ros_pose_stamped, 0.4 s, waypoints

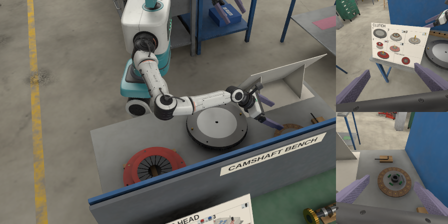R 651 -377 170, 79 11 -60, 13 -99 0, 128. L 482 160 346, 57 -47 -67, -64 -77 0, 128. Base. Camera 297 -1270 1203, -10 65 -75, 99 9 -5
right_pose: {position: {x: 0.6507, y: -0.3773, z: 0.1702}, orientation: {x: -0.894, y: -0.061, z: -0.444, w: 0.030}}
right_gripper: {position: 0.1280}
left_pose: {position: {x: 0.4824, y: 0.1599, z: 0.3457}, orientation: {x: 0.859, y: -0.311, z: 0.383, w: 0.138}}
left_gripper: {position: 0.1280}
base: {forward: 0.0000, left: 0.0000, turn_left: 0.000}

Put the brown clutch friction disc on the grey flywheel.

right_pose: {position: {x: 0.6739, y: -0.3820, z: 0.1503}, orientation: {x: -0.893, y: -0.062, z: -0.445, w: 0.035}}
right_gripper: {position: 0.0970}
left_pose: {position: {x: 0.4828, y: 0.1608, z: 0.3456}, orientation: {x: 0.859, y: -0.309, z: 0.384, w: 0.139}}
base: {forward: -0.0003, left: 0.0001, turn_left: 0.001}
